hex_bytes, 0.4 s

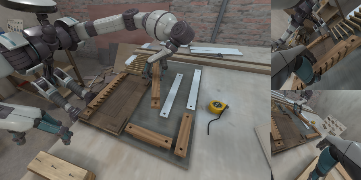R -305 336 191, 0 100 0, 100 0 8, 119, tips 21 -14 152, 30 130 154, 6 130 155. L 83 409 572, -2 97 -25, 99 -2 -13, 34, tips 21 -30 153, 29 -84 155, 6 -85 154. Base. Camera 525, -5 65 76, 100 8 0

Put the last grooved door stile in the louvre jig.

80080080080080080000080080080080080080080080080079574F81A70580B466D7B800800800800800800800800800800800800
